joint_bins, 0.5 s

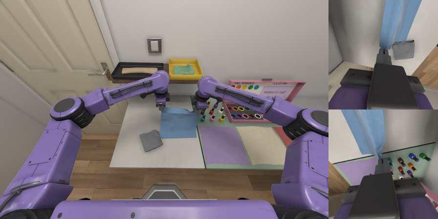R joints 95 46 82 96 -62 -97 -10, 552 -195 163, 11 0 -99, 99 0 11, 3. L joints 91 17 91 81 -61 -108 9, 551 17 191, 11 0 -99, -99 0 -11, 2. Torso joints 748. Base. Head 0 50. Camera 127 0 680, 64 0 -77, 0 -100 0

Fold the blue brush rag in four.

108 126 128 124 86 158 119 3 111 126 122 123 82 159 112 5 128 128 128 128 128 128
